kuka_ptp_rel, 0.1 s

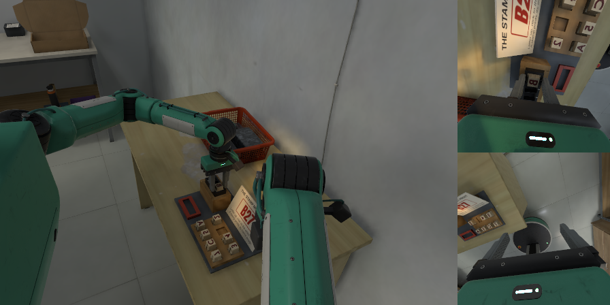R joints 99 35 -83 103 -80 100 -110, 552 -125 295, 0 0 -100, 0 -100 0, 110. L joints 65 56 -68 107 78 -94 -30, 557 313 98, -1 -1 -100, -98 -22 1, 36. Torso joints 567. Camera 374 -409 780, 23 78 -59, 97 -24 5

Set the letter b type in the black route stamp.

R: PTP_REL {A1 0.02, A2 0.01, A3 0.02, A4 -0.05, A5 0.03, A6 0.03, A7 -0.05}
L: PTP_REL {A1 1.26, A2 -0.85, A3 -1.23, A4 0.90, A5 0.45, A6 -0.13, A7 1.97}
